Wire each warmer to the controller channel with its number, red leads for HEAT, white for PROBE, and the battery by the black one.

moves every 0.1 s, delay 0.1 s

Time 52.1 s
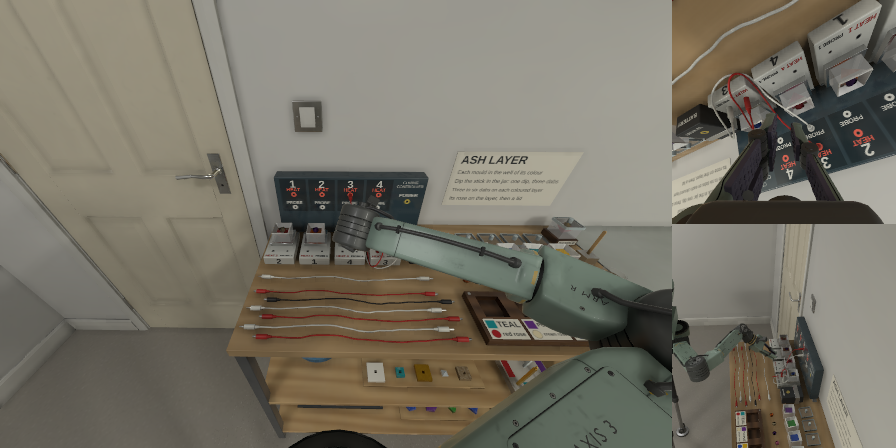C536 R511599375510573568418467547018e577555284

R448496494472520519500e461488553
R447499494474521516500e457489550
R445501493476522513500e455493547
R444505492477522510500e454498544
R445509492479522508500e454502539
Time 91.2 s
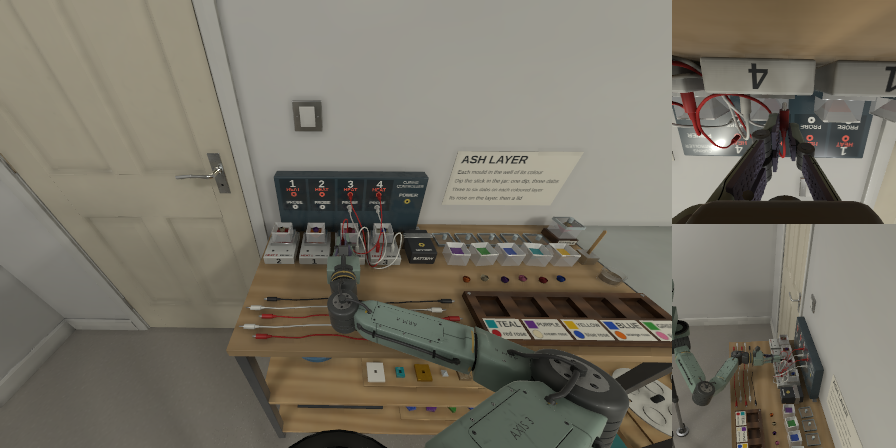C536 R506617385502505600400501502010e582599280

R500504500
R500504499
R500504500
R500504500
R500505500
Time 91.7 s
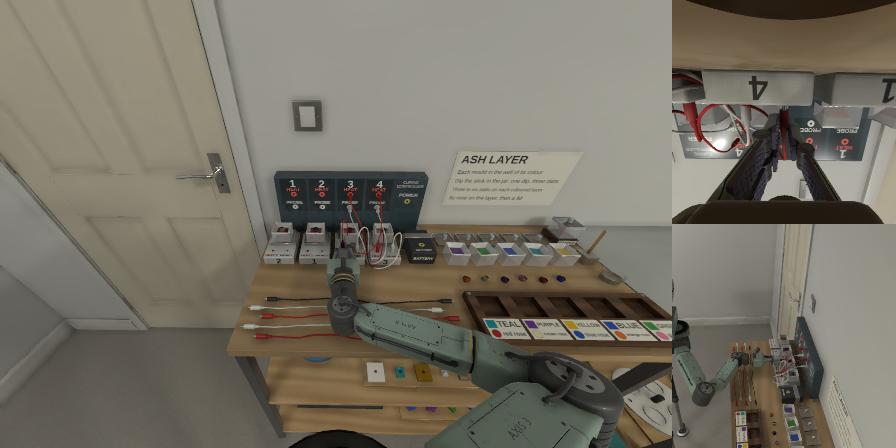C536 R506619385502505600400501502010e582601279

R500506500
R500509500
R500511500
R500512500
R500512501
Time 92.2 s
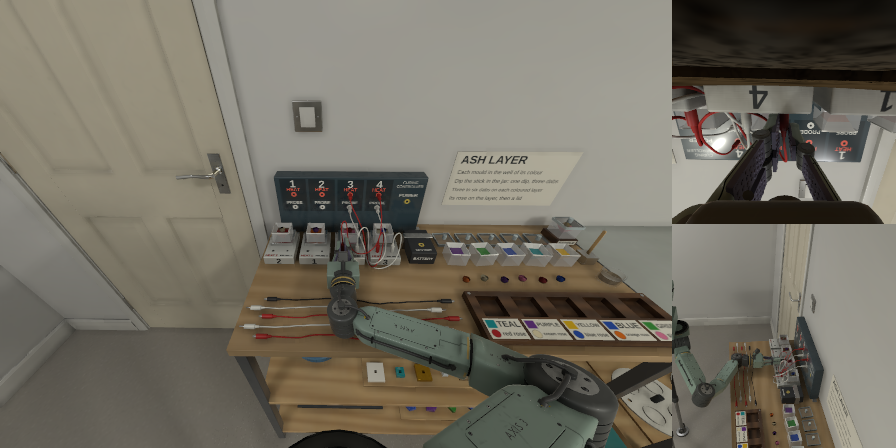C536 R506622385502503600400502502011e581603279

hold
hold
R500505501
R500501501
R500498501
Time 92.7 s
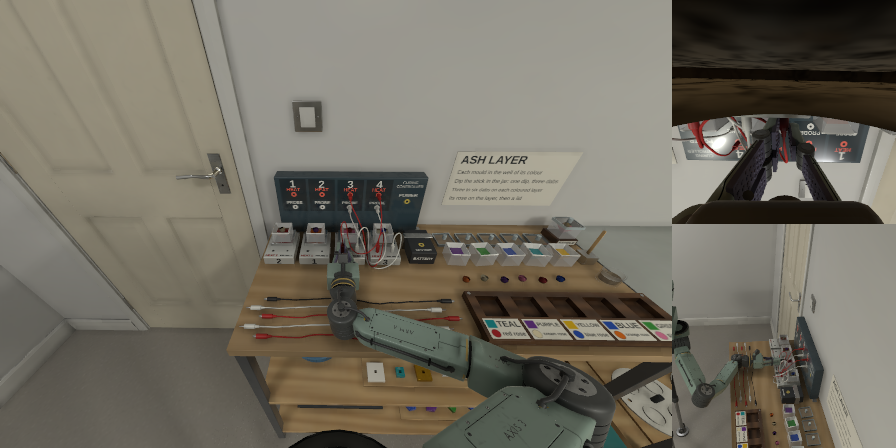C536 R506622385502504600400502502010e581603279

R500497501
R500496500
hold
hold
R500497500501500500510
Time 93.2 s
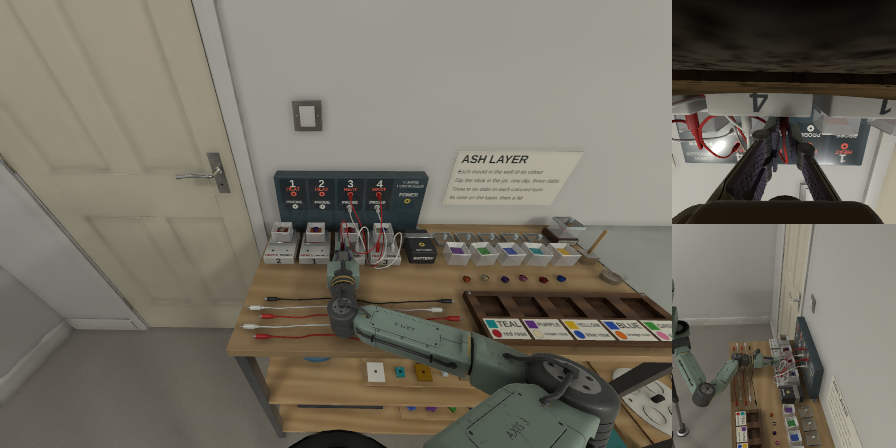C536 R506621385502506600400501502010e582601279

hold
hold
hold
hold
hold
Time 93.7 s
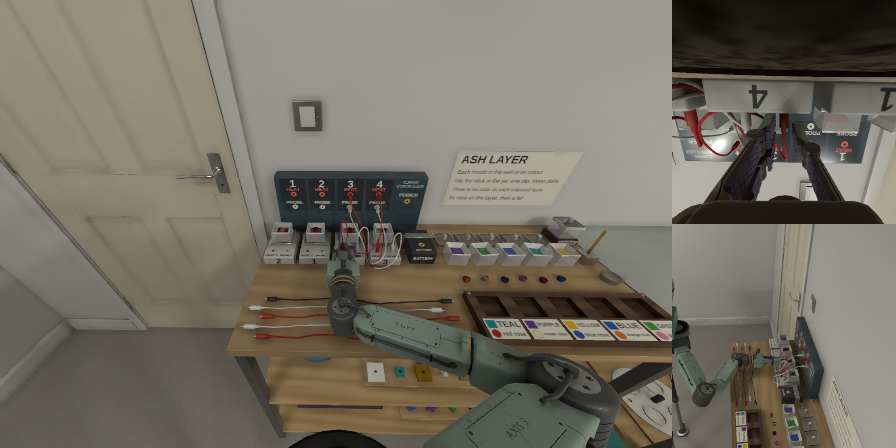C536 R506621385502505600400501502021e582602279

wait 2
R500499494
R500497487499500501497
R500490484492500504500
R499484484483501507500
R498483485477503511500
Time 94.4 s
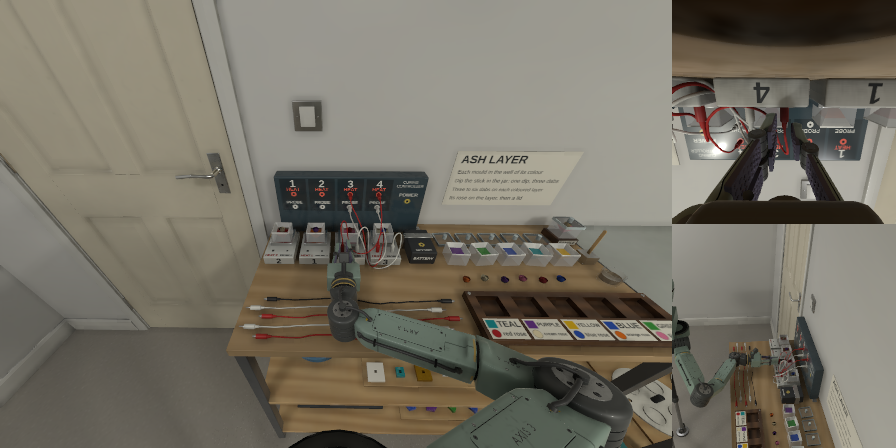C536 R506618380501513599400497502018e584595277

R496484487473504515500
R494484488471506517500
R492484488470508517500
R490486487468510517500e489476522
R488486486466514518500
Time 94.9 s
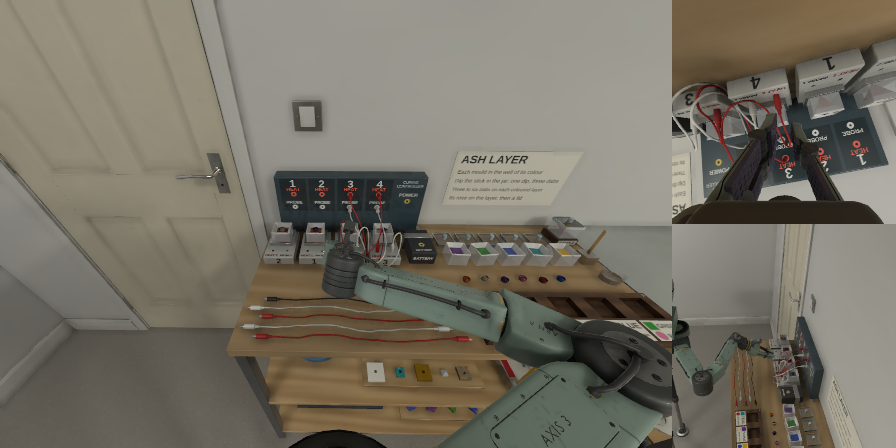C536 R503609373501558581405475519018e582576283

R484485483463518518500
R479485480463522516500
R476485478464525514500e468477540
R471487475465528511500e465477538
R466489472467530508500e464472532
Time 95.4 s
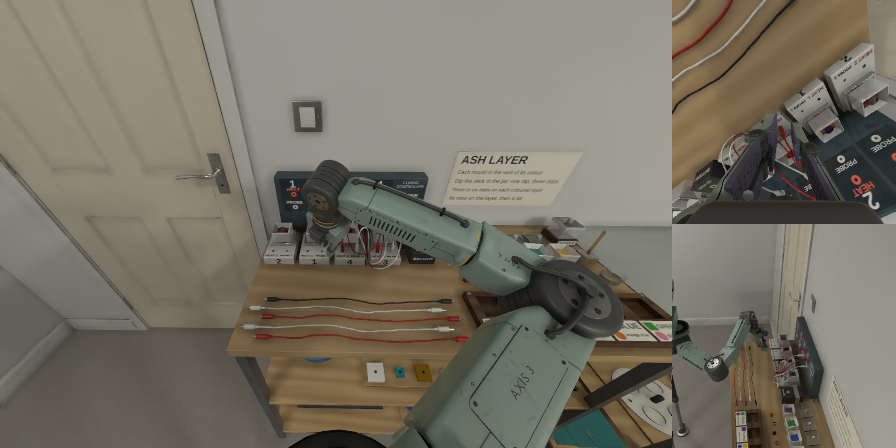C536 R493601363498595530430477568018e568565302

R460492468475532505500e468473524
R456495465485533503500e473477517
R451501462493532502500e476481514
R449508462497530501500e475482513
R449516462498524500500e472485515
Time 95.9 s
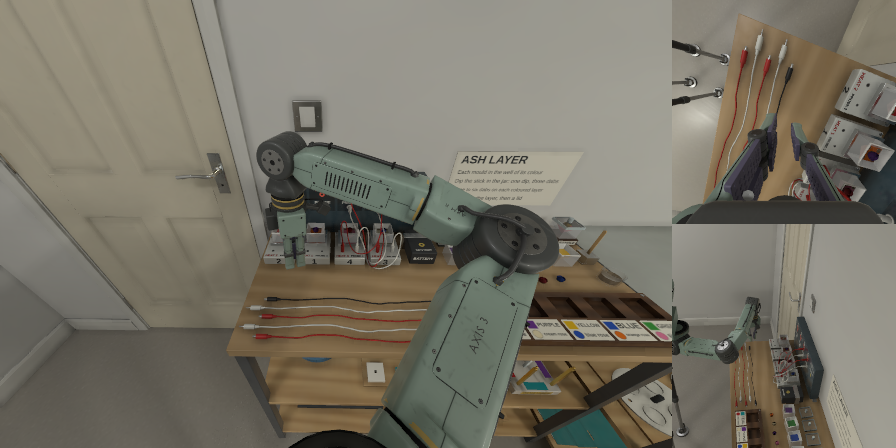C536 R470598345496600501480499598018e553552312

R451523463499516500500e470495519
R456530467500510501500e471514524
R465535474500504501500e475522523
R478534483e483519516
R489528492e492512508
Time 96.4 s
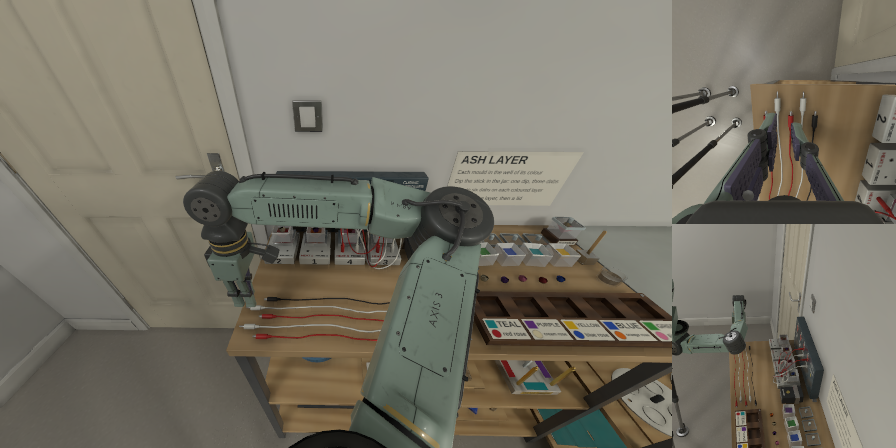C536 R448612328497600500502500600018e539556322

R496518497
hold
hold
hold
R505506500
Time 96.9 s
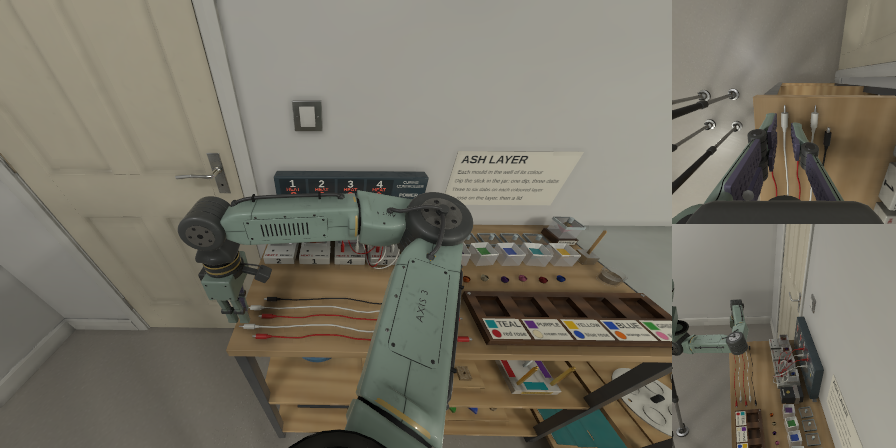C536 R446618327497600500502500600018e538558323

R511513500
R513520500
R511522500
R507522500
R504520500e503507500
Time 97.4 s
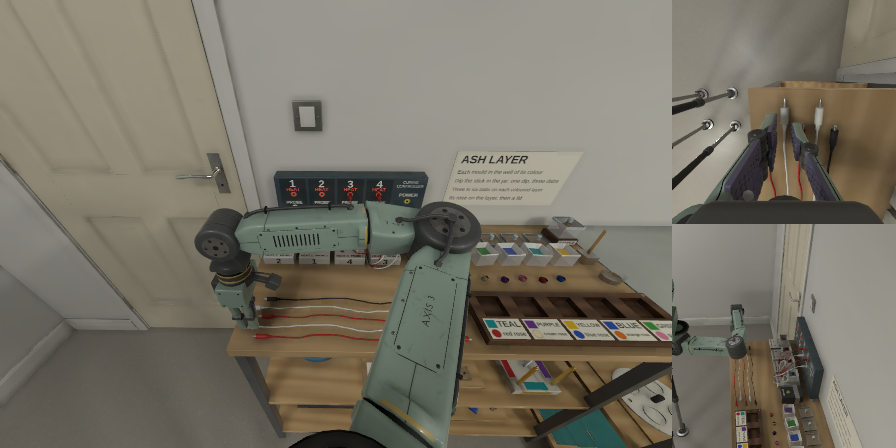C536 R451626327496600500501500600018e543564322

R501514500e500504501
R500509500e499502501
R500507499500500500483
hold
hold
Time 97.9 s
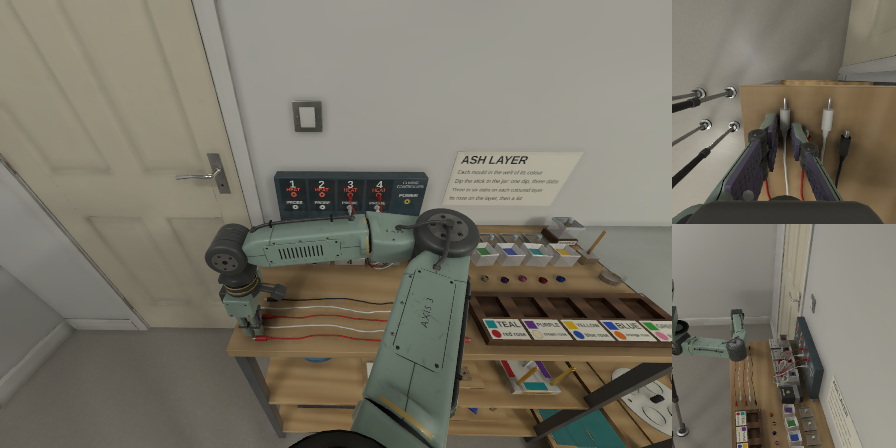C536 R451632327497600500501500600013e543565323

hold
hold
hold
hold
hold
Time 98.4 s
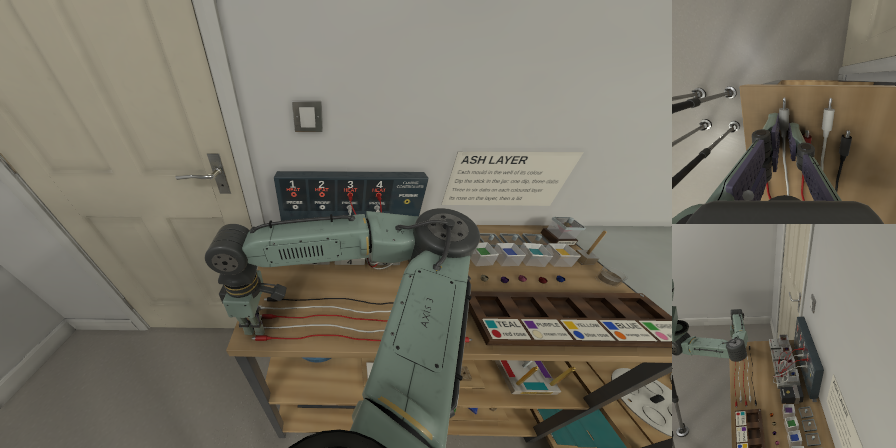C536 R451632327497600500502500600011e544565323

R502486504
R505471508
R512460516
R520457525500499500500e513485487
R526461532500493500500e516489486
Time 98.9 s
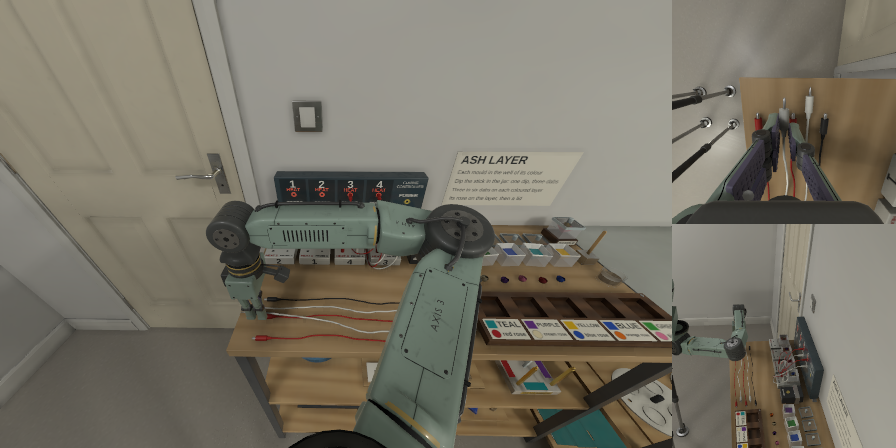C536 R458615335496600501500499600011e548560319

R528469535500485500500e514496489
R527477536502476499500e512503493
R524484533506471499500e510505494
R522488531512470499500e514506491
R519492527518472498500e518505487
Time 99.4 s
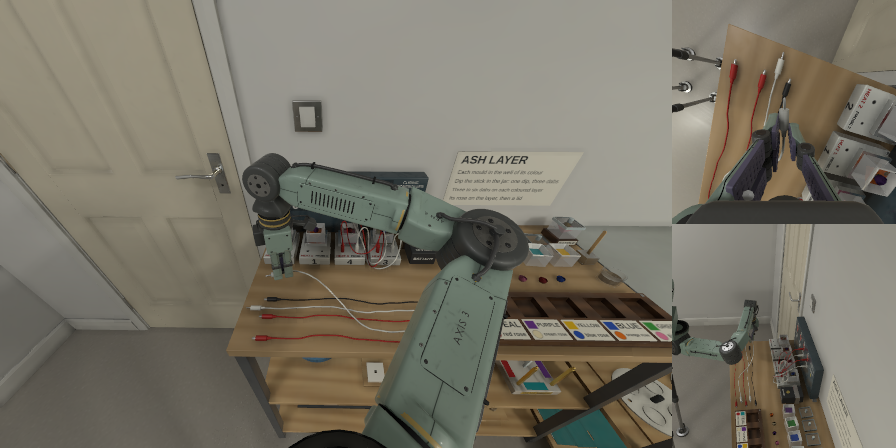C536 R470605351496600507461492592010e555561314

R517494525522473497500e521505484
R516496524523475496500e522506482
R515497523525476494500e523507480
R514499522526477493500e523507478
R513500521526479491500
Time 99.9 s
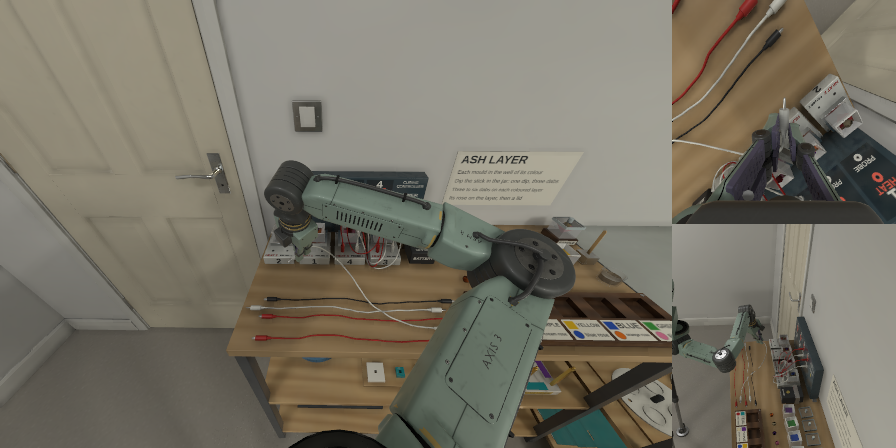C536 R479603365492587549421464550010e566564304

R513501521527480490500
R512502520527482488500
R512503519527484487500
R511505519528486486500
R511507519530487485500
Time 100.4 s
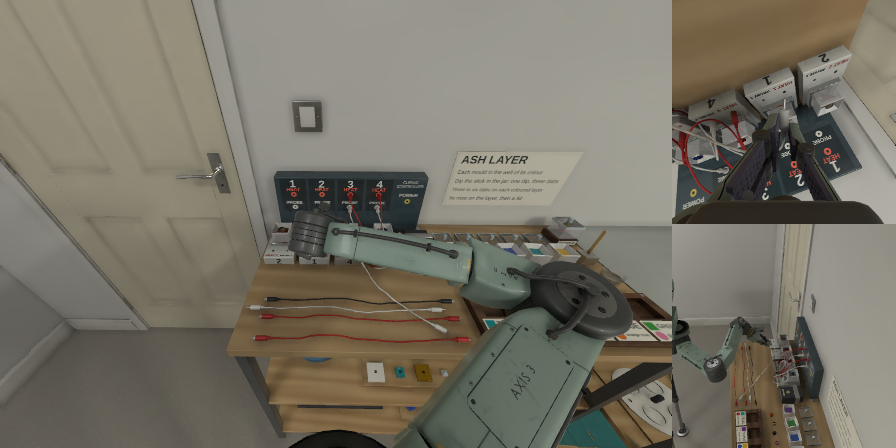C536 R485604374490559580405470510010e576570293

R509509518530489484500
R509512517529492484500
R508515516528495486500
R506516514524497489500
R503516511519498494500
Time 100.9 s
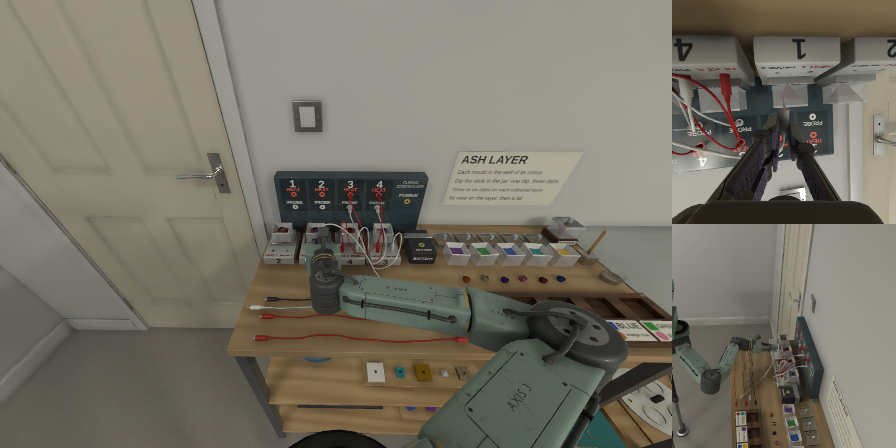C536 R489611383488517598401498488010e579587289

R501514508513499498500
R501508504507500500500
hold
R500499500
hold
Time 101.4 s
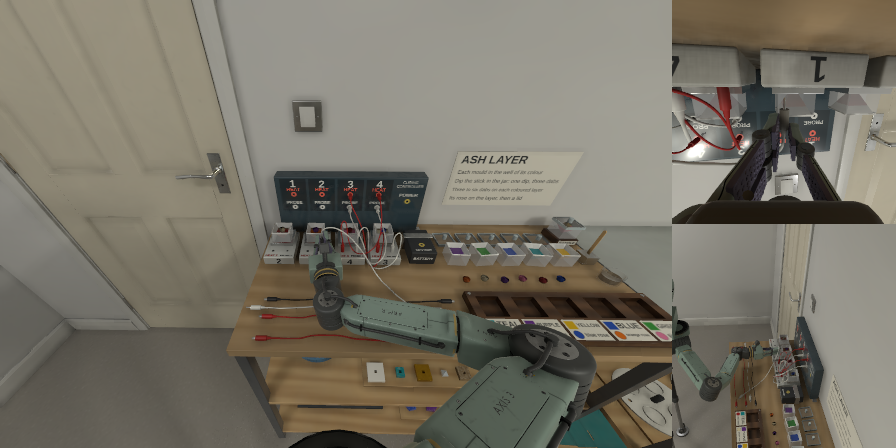C536 R490615385488505599401501488010e578596288

hold
R500501500
R500504500
R500505500
R500505500
R500505500
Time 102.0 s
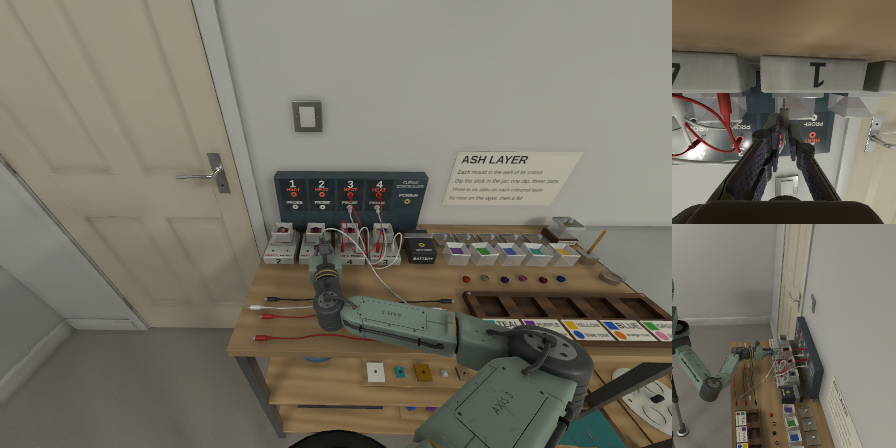C536 R490616385488505599401501488010e578597288

R500504500
R500504500
R500504500
R500506500
R500509500
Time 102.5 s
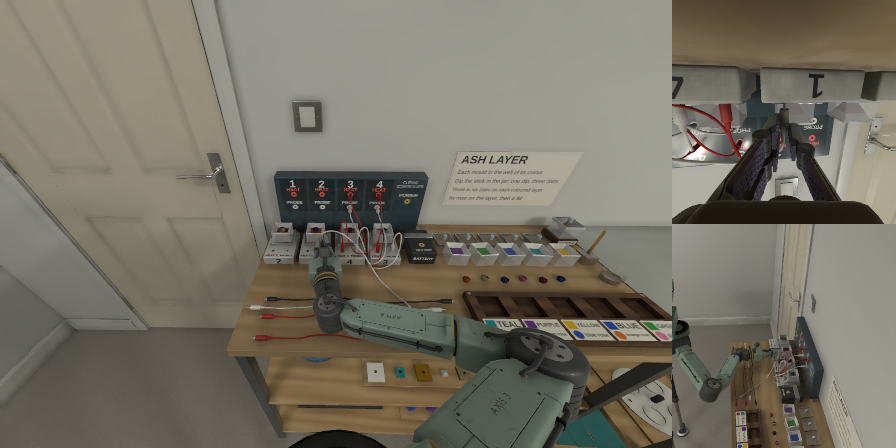C536 R489619385488505599401501488010e578599288

R500511500
R500513500
R500512500
R500513501
R500511501
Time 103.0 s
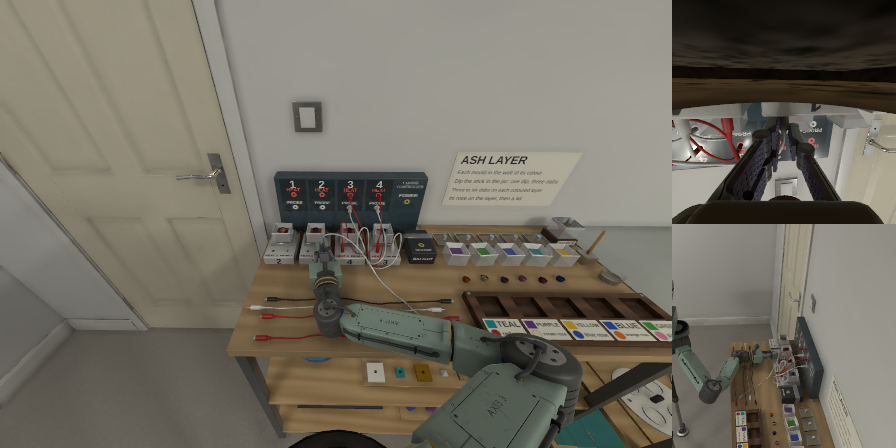C536 R489622385488503599401501488011e578602288

hold
R500507501
R500503501
R500500501
R500498501
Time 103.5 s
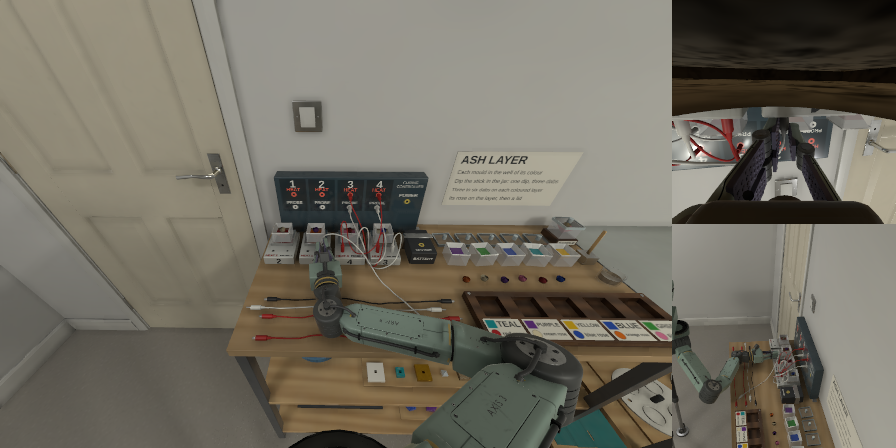C536 R489621385488505599401501488010e578601288

R500497501
hold
R500497500
hold
R500497500501500500510
hold
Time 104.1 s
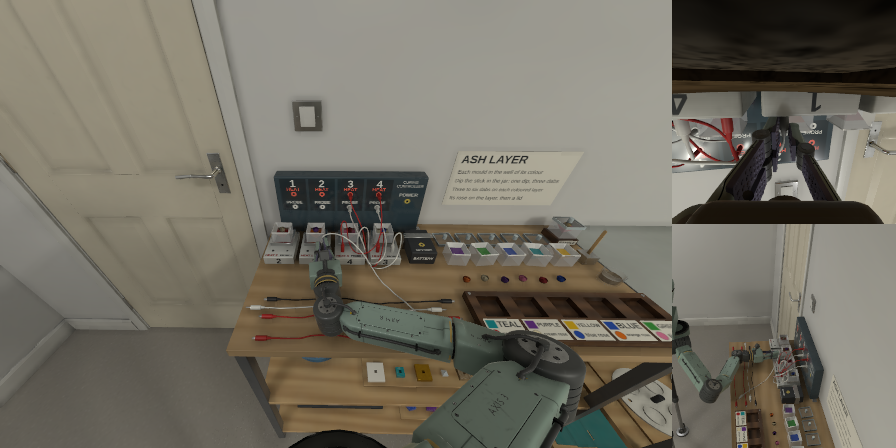C536 R489621385488505599401501488013e578600288

hold
hold
hold
hold
hold
R500501499
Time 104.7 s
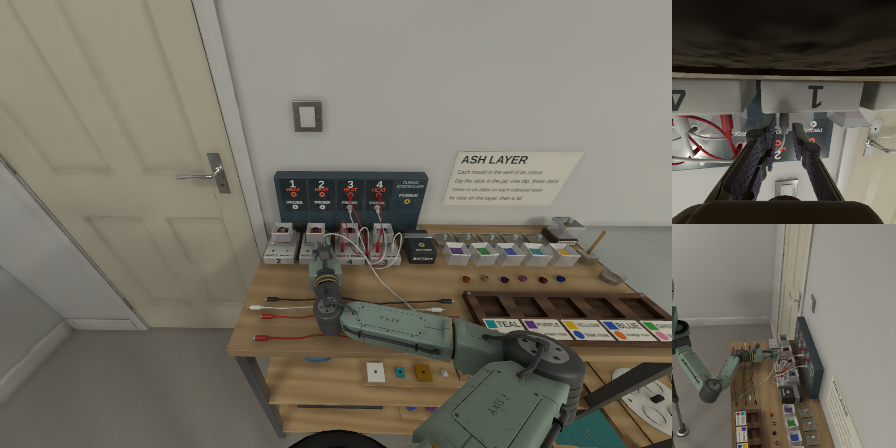C536 R489621385488505599401501488021e578600288

R501499494
R502497488498500500497
R503490484491500499500
R504484483482501498500
R505482485475502502500
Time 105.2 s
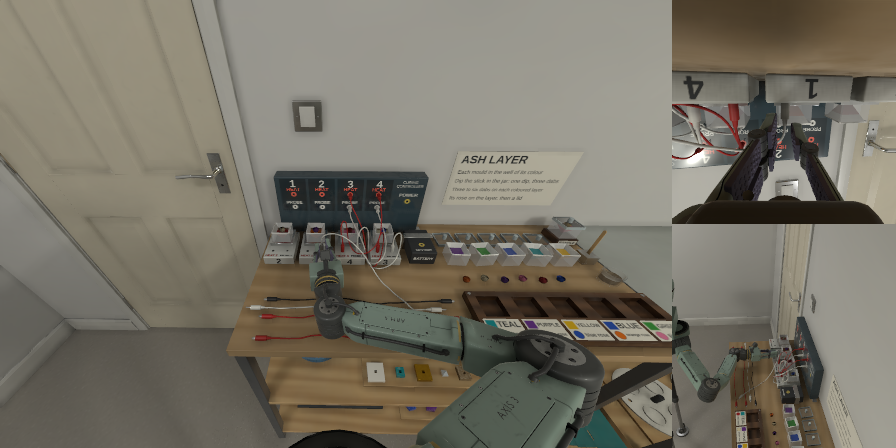C536 R491617379488517598401501488018e580590286

R506484487472504507500
R507485488470508513500
R508486488469513520500
R509488489470519525500
R510489489471524526500
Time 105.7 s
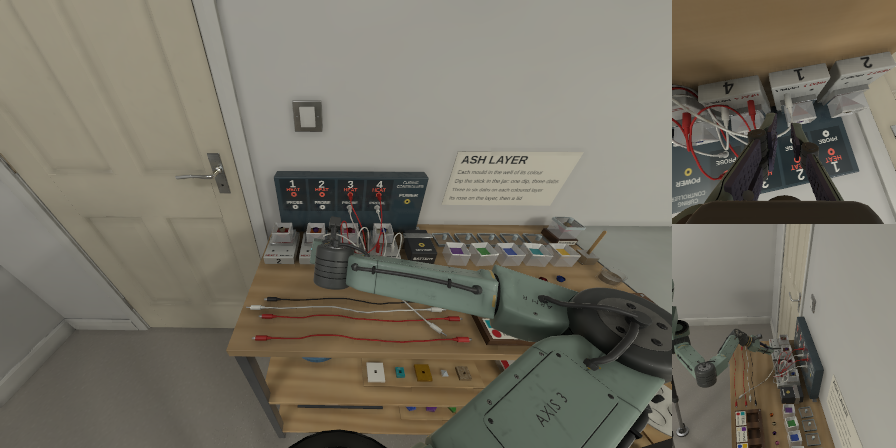C536 R495608372492565575407467519018e580567284

R511490488472528525500
R512490488474531522500
R514491488475533520500e493490509
R515492488476535518500e493488508
R517493488478537515500e493489507
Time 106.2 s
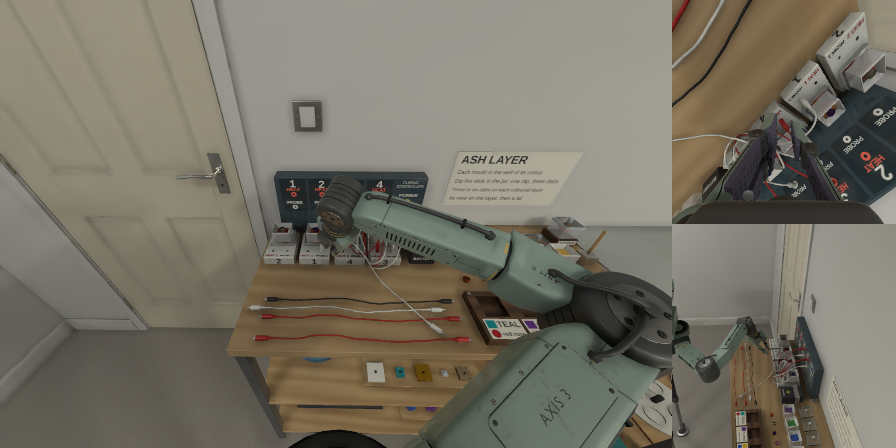C536 R501603366496589546446459574018e577563288

R518494487479539513500e494489505
R518494487481541510500e494487504
R519494486483542508500e495484500
R520495486485542506500e497485497
R522495485486544504500e498485494
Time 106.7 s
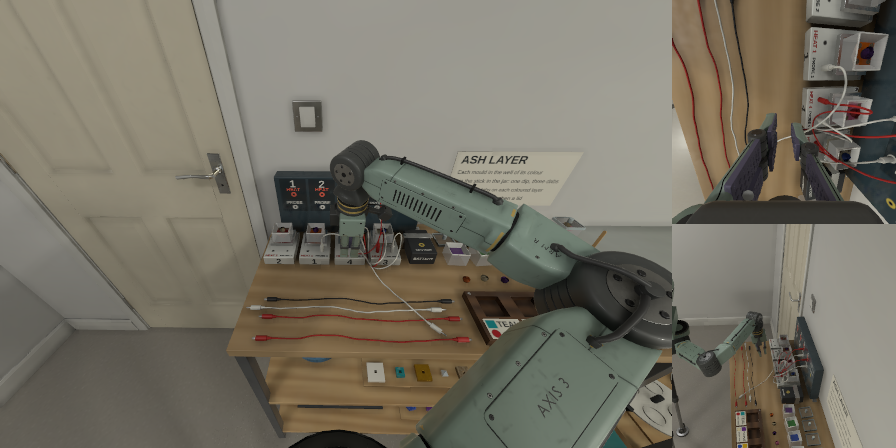C536 R512600358501599513527487595018e575556288

R522495485488544503500e498484492
R522497485490544501500e500484488
R523497485493544500500e501484485
R524498484496545499500e504485478
R524499484499545499500e507489475
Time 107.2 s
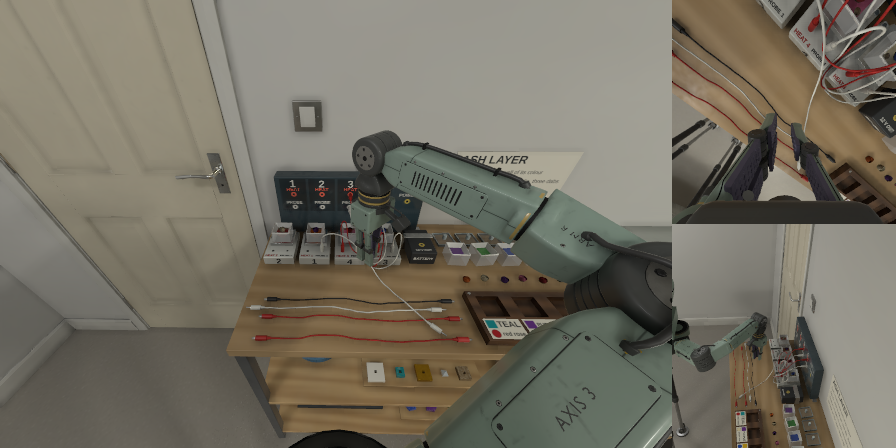C536 R523598351503600499584498554018e576547281

R525499484500546499500e511501476
R526500484501545499500
R526502484501545499500
R526503483501546499500e510503473
R526504483501545499500e509504473
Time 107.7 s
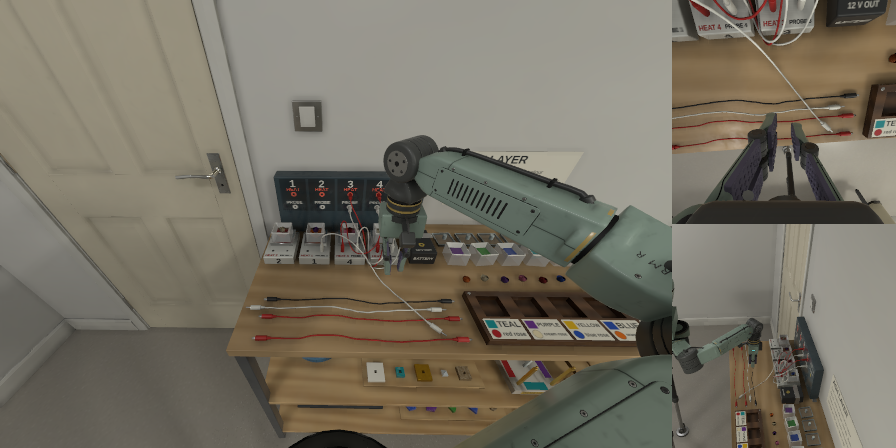C536 R536598343503600498597497475018e581547267

R528505482501546499500
R527506482501544499500e507505472
R526507482501544499500e507508474
R526509483501544499500
R526510483501545499500
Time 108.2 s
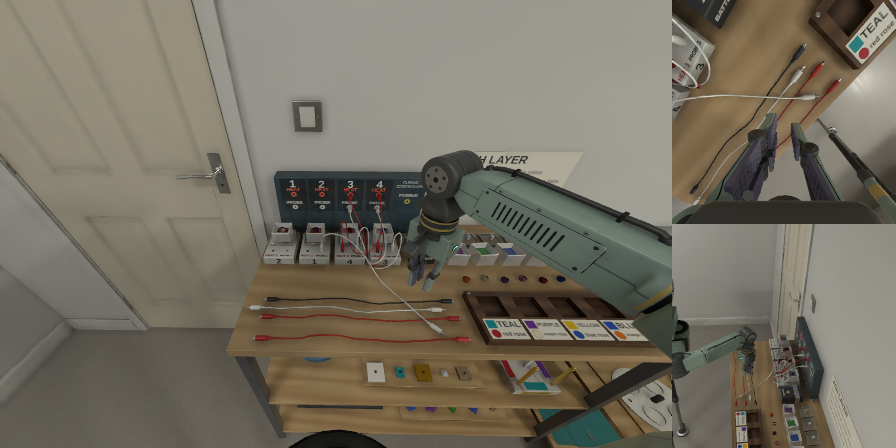C536 R550602333502600498547497412018e584549251

R526512483501545499500e503506475
R525515484501544499500e504511477
R524518485501544499500e502507478
R521520486501543499500e499499479
R516521489501538499500e498497484
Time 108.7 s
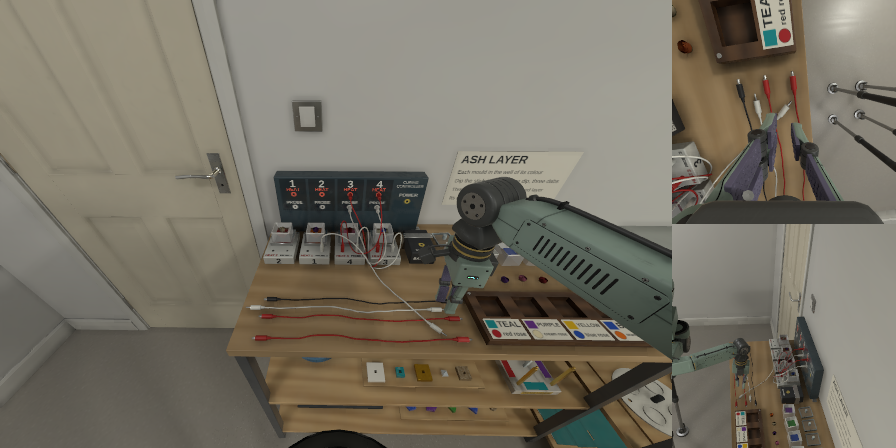C536 R563610325502600498469499405018e585552239

R512521492500532499500e498498490
R507518495500523499500
R503512498500515499500
R500505500501507500500
hold
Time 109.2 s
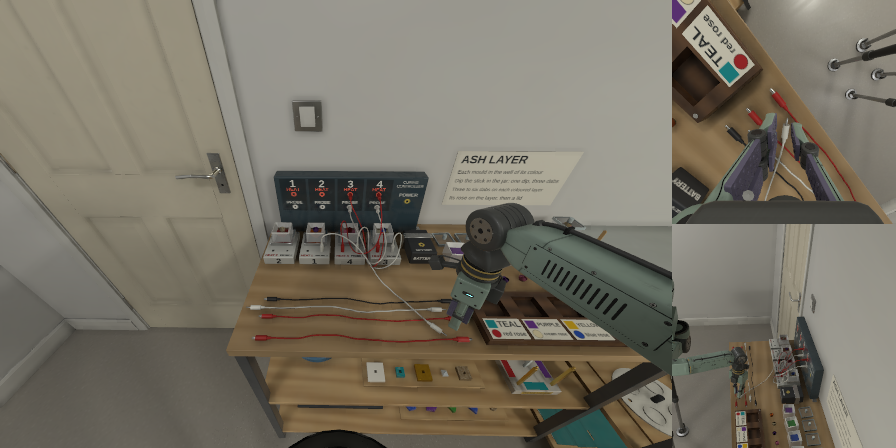C536 R567618322503600498436500423018e585551236

R500500500500500500500
hold
R497501502
R492501506500501500500
R487504510500503500500
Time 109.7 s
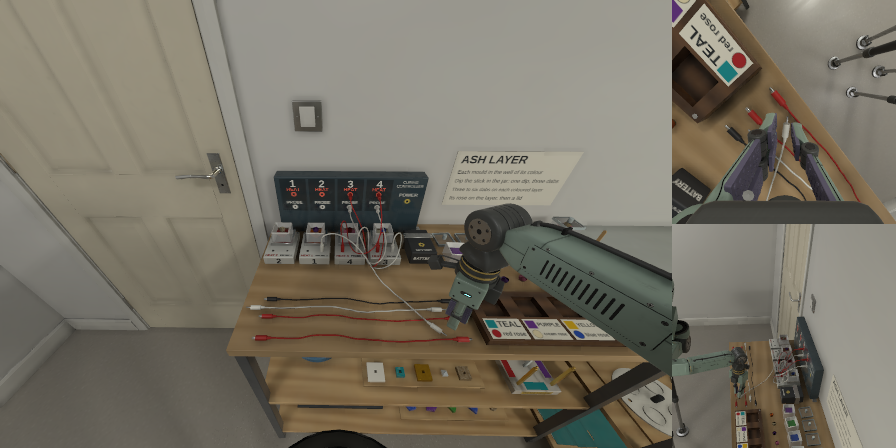C536 R565618323503600498435500424018e585551237

R484509513500506500500
R484515512500507500500
R488520509500506500500
R492522505e502505511
R496520503
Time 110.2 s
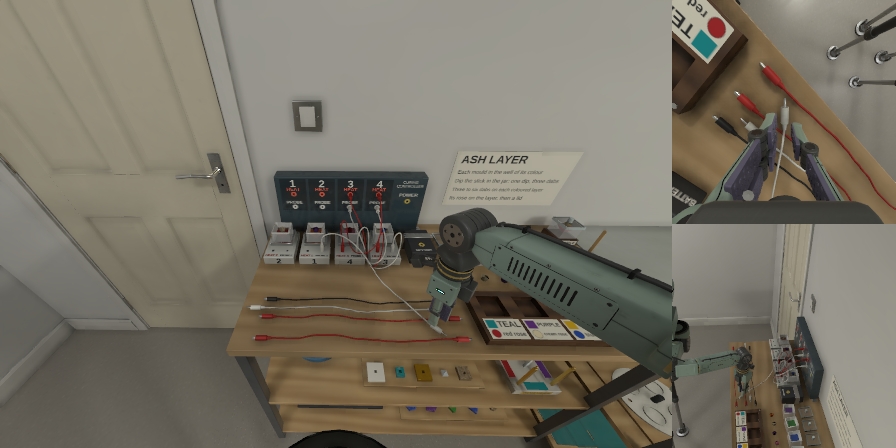C536 R558628329503600497428500430018e586553246

R499516501
R500512500
R500507500
hold
R500504500500501500482
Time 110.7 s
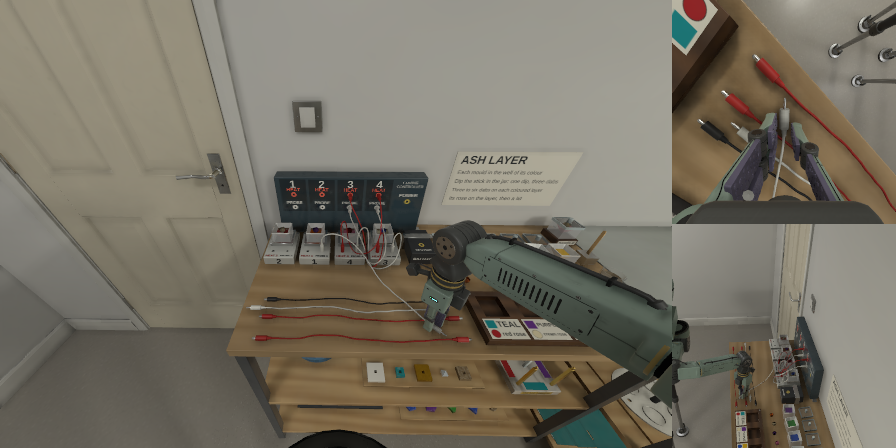C536 R558631329503600498428501430017e587555247

hold
hold
hold
hold
hold
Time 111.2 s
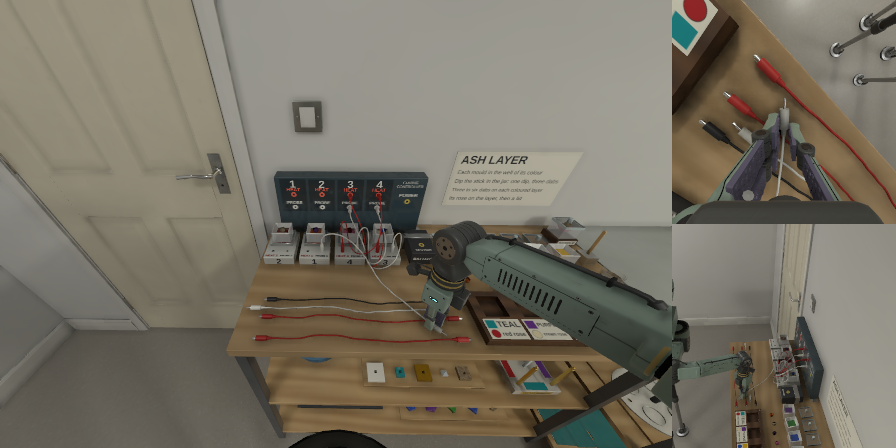C536 R559631329503600498428501431011e586555246

hold
hold
R497489500
R495473502499499501500
R490457508500496501500e493481506
R483450513500491500500e495488514
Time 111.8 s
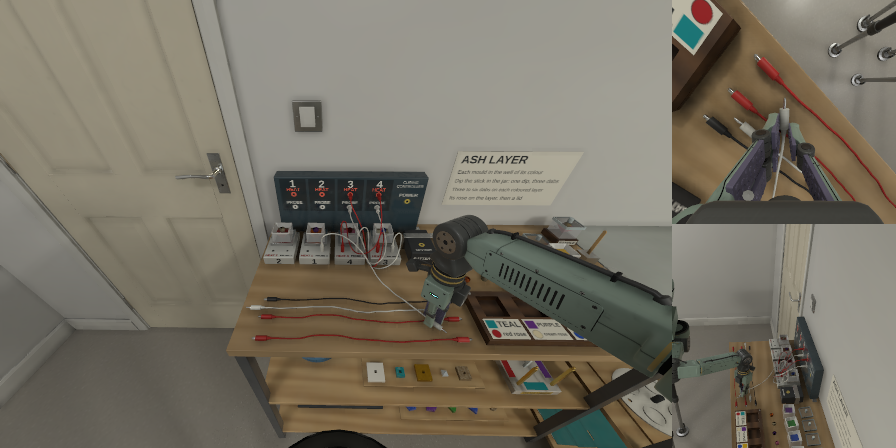C536 R557624330502600498428500430011e585551247

R476454518500484500500e498499524
R472459522500477501500
R469466525500474501500
R466470527500472500500
R466476527501471500500
